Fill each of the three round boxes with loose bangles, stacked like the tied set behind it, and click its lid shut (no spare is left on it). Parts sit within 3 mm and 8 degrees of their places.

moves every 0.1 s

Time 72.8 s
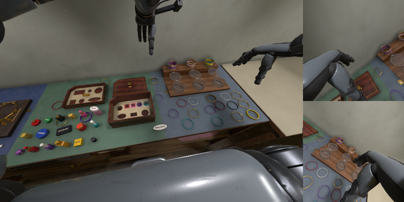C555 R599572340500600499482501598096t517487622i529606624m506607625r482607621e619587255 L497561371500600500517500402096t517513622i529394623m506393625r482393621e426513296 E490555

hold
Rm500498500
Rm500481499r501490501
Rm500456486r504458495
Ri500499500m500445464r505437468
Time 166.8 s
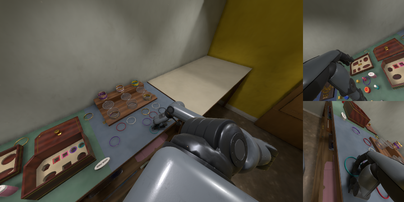C543 R512663353500600500400500495004t517532607i525561609m506544575r487540566e590596289 L362564247500600500581500442096t517513622i529394623m506393625r482393621e411526148 E446543

Rt500504500i499495500
Rt500504501
R501502500t500503501i500496501
Rt500502501i500496501
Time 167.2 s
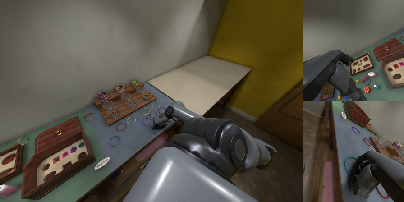C543 R512663353500600500400500495000t517536607i525556609m506544575r487540566e590596290 L362564247500600500581500442096t517513622i529394623m506393625r482393621e411526149 E446543

R501501500t500502500i500496500
Rt500503500i500496500
Rt500503500
Rt500500499i500499500
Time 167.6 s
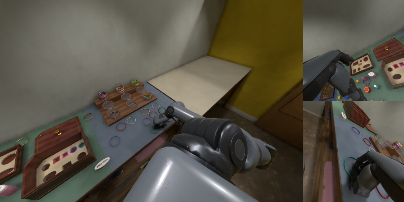C543 R512663353500600500400500495000t517538607i524552609m506544575r487540566e590596290 L362564247500600500581500442096t517513622i529394623m506393625r482393621e411526149 E446543

Rt501502499i500497498m500500498r500500498
Rt501504498i500496497m500500497r500500497
Rm500500497
Ri500495497m500500497r500500497
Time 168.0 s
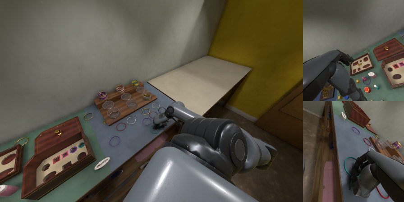C543 R512663353500600500400500495000t517538607i524552608m506544572r487540564e590596290 L362564247500600500581500442096t517513622i529394623m506393625r482393621e411526149 E446543

Rm500500497r500500497
Rm500500497
Rm500500497r500500497
hold
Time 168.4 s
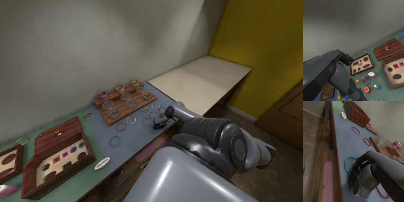C543 R512663353500600500400500495000t517538607i524552608m506544568r487540561e590596290 L362564247500600500581500442096t517513622i529394623m506393625r482393621e411526149 E446543

R501500500m500500497r500501497
R500491502
R499481505500500499500i500496498m500500497r500501498
R496472514500503497500
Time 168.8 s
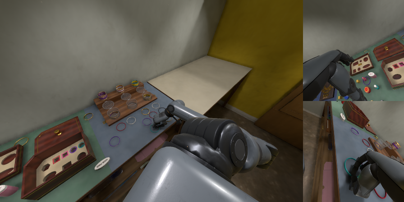C543 R512659354500600500400500495000t517538607i524552608m506544565r487541557e591595291 L362564247500600500581500442096t517513622i529394623m506393625r482393621e411526148 E446543

R493467525500506496500
R491469537500508495500t501505498i500495497m500501499r500501499
R490474544500509494500
R489478548501509494500
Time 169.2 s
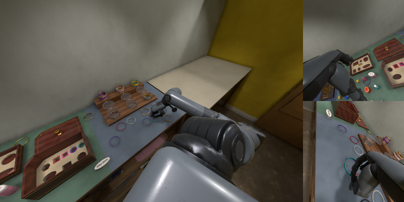C543 R509646368508600499401508506000t517538607i524552609m506545564r486542556e588594304 L362564247500600500581500442096t517513622i529394623m506393625r482393621e411526149 E446543

R488481549501509494500
R488484550501510494500
R488486551501510494500
R487489551501509495500
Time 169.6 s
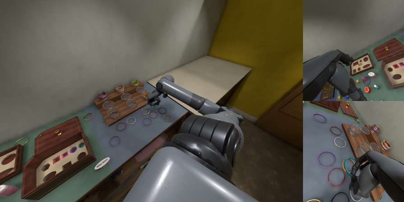C543 R504639390517599498404517521000t517538607i524552609m506545564r486543556e578591323 L362564247500600500581500442096t517513622i529394623m506393625r482393621e411526149 E446543

R487492551501509495500
R488494552501509494500
R488495552501509494500
R488498550501509495500
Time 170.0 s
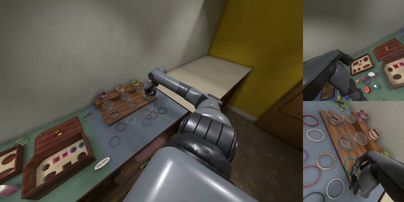C543 R498635413525597495409525534000t517538607i524552609m506545564r486543556e562586339 L362564247500600500581500442096t517513622i529394623m506393625r482393621e411526148 E446543

R490503545501508495500
R492509533501506496500
R494513520501504497500
R497510509
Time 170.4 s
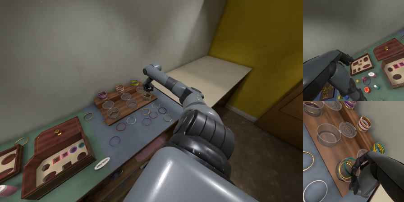C543 R495638428531595493415531543000t517538607i524552609m506545564r486543556e546584346 L362564247500600500581500442096t517513622i529394623m506393625r482393621e411526148 E446543

hold
hold
R500500499501500500500
hold
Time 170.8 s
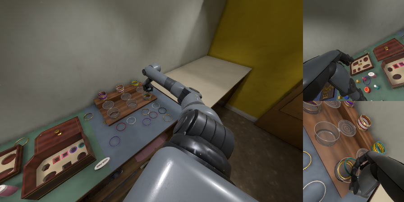C543 R494639428531595494415530543000t517538607i524552609m506545564r486543556e545584347 L362564247500600500581500442096t517513622i529394623m506393625r482393621e411526149 E446543

hold
R500508500502499500500
R500515499504499500500
R500517499
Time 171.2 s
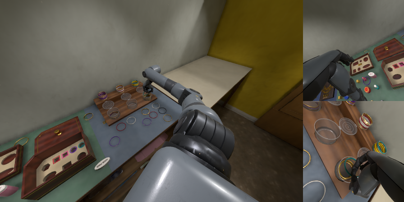C543 R494642428531595497415529543000t517538607i524552609m506545564r486543556e546586345 L362564247500600500581500442096t517513622i529394623m506393625r482393621e411526149 E446543

R500515499501500501500
R500512500
R500508500
R500504500
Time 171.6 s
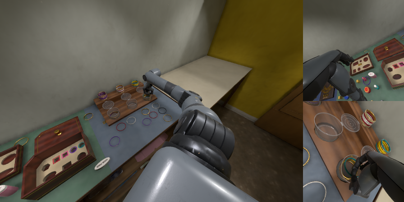C543 R494648428530595498415528544000t517538607i524552609m506545564r486543556e546588345 L362564247500600500581500442096t517513622i529394623m506393625r482393621e411526148 E446543

Rt501504498i500496498
Rt500501499i500499499
Rt500499500i500501500
R500499500t500498500
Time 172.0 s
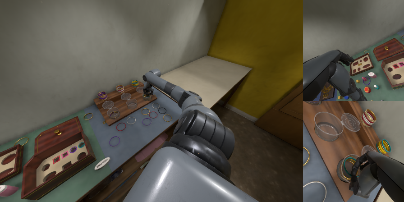C543 R495648428530595498415528544000t517537607i524552609m506545564r486543556e546588345 L362564247500600500581500442096t517513622i529394623m506393625r482393621e411526149 E446543

Rt500498500i500502500
Rt500497500i500503500
Rt500495500i501508500m500499503r500499503
Rt500496500m500500506r500499505
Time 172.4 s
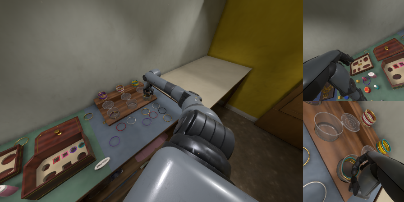C543 R495648428530595498415528544000t517534607i525556609m506545564r487542557e546588345 L362564247500600500581500442096t517513622i529394623m506393625r482393621e411526149 E446543

Rm500500506r500500506
Rm500500506r500499506
Rm500500505r500499505
R500498500m500499504r500499504
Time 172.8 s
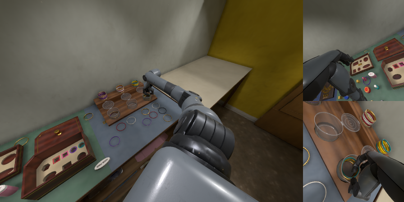C543 R495648428530595498415528544005t517531607i525561609m506544572r487541564e546588345 L362564247500600500581500442096t517513622i529394623m506393625r482393621e411526149 E446543

R500497500
R500496500
R500496499m500500501
R500497499
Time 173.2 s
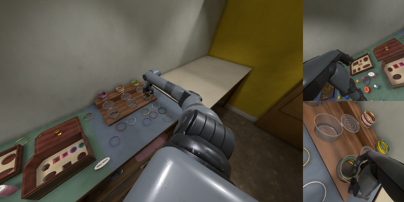C543 R495646428530595498415528544004t517531607i525561609m506543574r487541566e546588345 L362564247500600500581500442096t517513622i529394623m506393625r482393621e411526149 E446543

R500498500
hold
hold
R500496500
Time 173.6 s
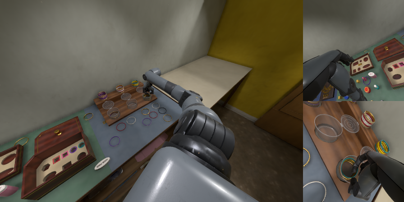C543 R494646428530595498415528544005t517531607i525561609m506544575r487541566e546587345 L362564247500600500581500442096t517513622i529394623m506393625r482393621e411526149 E446543

R499491500
R495483498
R489478494
R476478488500500501500
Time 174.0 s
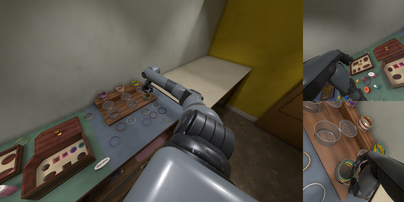C543 R492639427530595498414528544005t517531607i525561609m506544575r487541566e547586345 L362564247500600500581500442096t517513622i529394623m506393625r482393621e411526148 E446543

R465482482500500503500
R457488479500500504500
R455494478500500504500
R455498478500500503500
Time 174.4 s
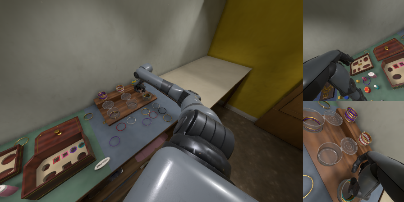C543 R475634419525597498413524544005t517531607i525561609m506544575r487541566e544588345 L362564247500600500581500442096t517513622i529394623m506393625r482393621e411526149 E446543

R455501478500500503500
R456503479500500504500
R455504478500500504500
R455505478501501504500
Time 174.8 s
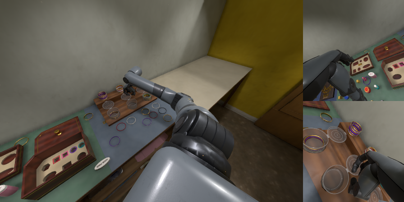C543 R455635409521598498412519544005t517531607i525561609m506544575r487541566e536592345 L362564247500600500581500442096t517513622i529394623m506393625r482393621e411526149 E446543

R455506479501501504500
R455507479500500504500
R456507479500500504500
R455508478500500504500
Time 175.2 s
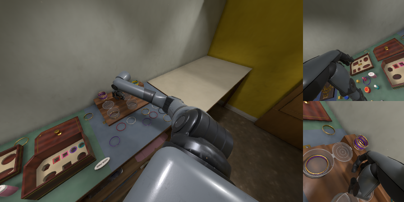C543 R435638399515599499412514545005t517531607i525561609m506544575r487541566e525596343 L362564247500600500581500442096t517513622i529394623m506393625r482393621e411526149 E446543

R455508479501500504500
R456509479501500504500
R456510479500500504500
R456511479500500504500
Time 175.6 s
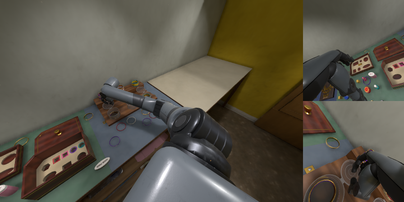C543 R415642390510600499411509545005t517531607i525561609m506544575r487541566e512598340 L362564247500600500581500442096t517513622i529394623m506393625r482393621e411526149 E446543

R456512479501500504500
R457513479501501504500
R457514479501501504500
R460515481500500504500
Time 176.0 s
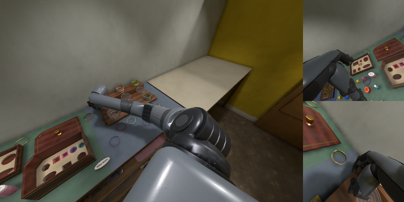C543 R396648380505600500411504545005t517531607i525561609m506544575r487541566e498599334 L362564247500600500581500442096t517513622i529394623m506393625r482393621e411526149 E446543

R465516483500500503500
R475516488501500503500
R485514493
R493508497
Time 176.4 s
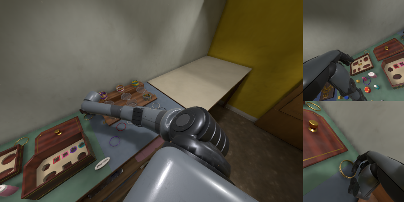C543 R384654374501600500411501545005t517531607i525561609m506544575r487541566e488597328 L362564247500600500581500442096t517513622i529394623m506393625r482393621e411526149 E446543

hold
R501501500500500501500
hold
hold
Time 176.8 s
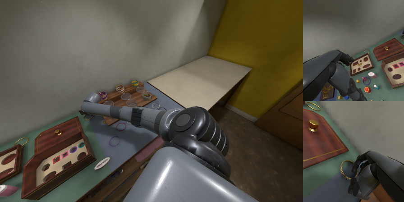C543 R384655374500600500411500545005t517531607i525561609m506544575r487541566e487598328 L362564247500600500581500442096t517513622i529394623m506393625r482393621e411526149 E446543

R500501500
R501509499
R501516498
R501518499
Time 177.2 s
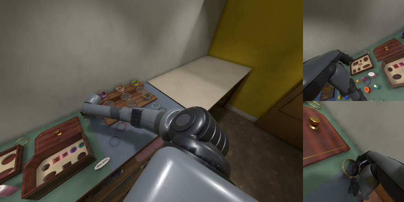C543 R384659374500600500411500545005t517531607i525561609m506544575r487541566e487598327 L362564247500600500581500442096t517513622i529394623m506393625r482393621e411526149 E446543

R500515500500501500500
R500510500
R500506500t500502500i500498500
R501504500t500504501i499496501
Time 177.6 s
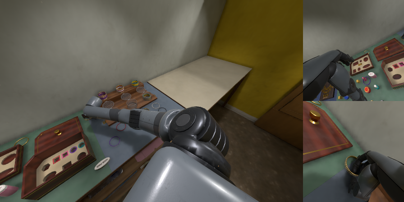C543 R384663374500600500411500546004t517532607i525560608m506544575r487541567e485598325 L362564247500600500581500442096t517513622i529394623m506393625r482393621e411526149 E446543

R501503500
Rt500503501i499496501
Rt500503500i499495500
R502503500i499495500
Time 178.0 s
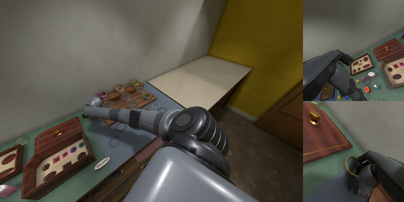C543 R384663374500600500411500546000t517536607i525555609m506544575r487541567e485598325 L362564247500600500581500442096t517513622i529394623m506393625r482393621e411526149 E446543

Rt500503500i499495500
R501502500t500499500i500499500
Rt501501499i500499498m500500499r500500499
Rt501504498i500497497m500500497r500500497
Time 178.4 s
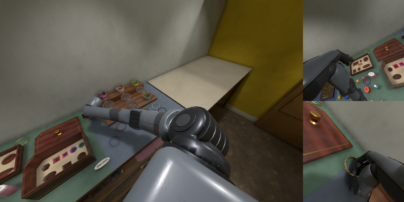C543 R384663374500600500411500546000t517536607i524552608m506544575r487541566e485598325 L362564247500600500581500442096t517513622i529394623m506393625r482393621e411526149 E446543

hold
Ri500496499m500500497r500500497
R501502501m500500497r500500497
Ri500496498m500500497r500500497
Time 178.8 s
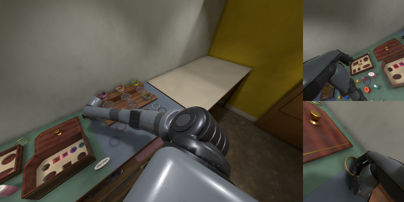C543 R384663374500600500411500546000t517537607i524552608m506544571r487541562e485598325 L362564247500600500581500442096t517513622i529394623m506393625r482393621e411526149 E446543

Rt501504499i500496498m500500497r500500497
hold
Rm500500497r500501497
R501500501
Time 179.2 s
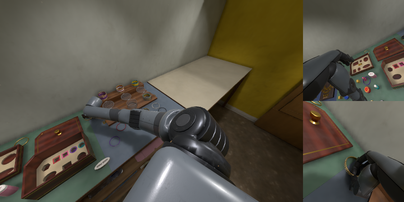C543 R384663374500600500411500546000t517537607i524552608m506544568r487541559e485598325 L362564247500600500581500442096t517513622i529394623m506393625r482393621e411526149 E446543

R503492501m500500497r500501498
R506482502500500499500
R514473505501498497500
R523468508502497495500t501505498i500495497m500501498r500501499
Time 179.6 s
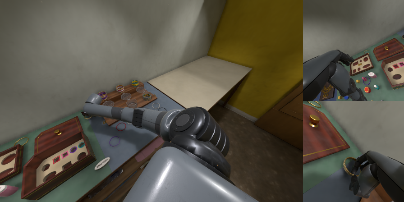C543 R387656375502600501411501545000t517537607i524552609m506544565r487542557e490599328 L362564247500600500581500442096t517513622i529394623m506393625r482393621e411526148 E446543

R532469511502497493500
R538472513502497492500
R542476515502497491500
R544479516502497491500
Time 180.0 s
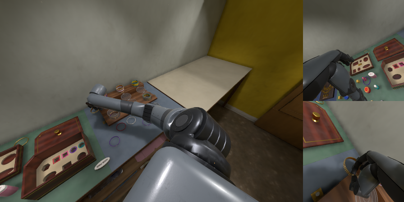C543 R403644381513599505409510541000t517538607i524552609m506545563r486543556e502599336 L362564247500600500581500442096t517513622i529394623m506393625r482393621e411526149 E446543

R546482516502497491500
R546485516501496491500
R547487516501496491500
R547488517502497492500
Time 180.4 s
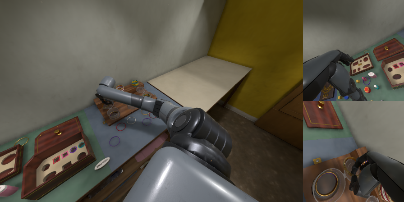C543 R423637388525597509409520537000t517538607i524552609m506545563r486543556e515597341 L362564247500600500581500442096t517513622i529394623m506393625r482393621e411526149 E446543

R547489517502497492500
R547491517502497491500
R548493517502497491500
R547495516502497492500e530488506
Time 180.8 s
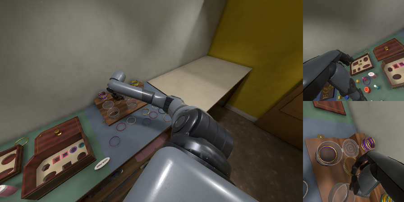C543 R444633396535593514411529534000t517538607i524552609m506545563r486543556e528594344 L362564247500600500581500442096t517513622i529394623m506393625r482393621e411526149 E446543

R544498515502497492500
R539501514502497493500
R529507511501498494500
R518510507501499496500
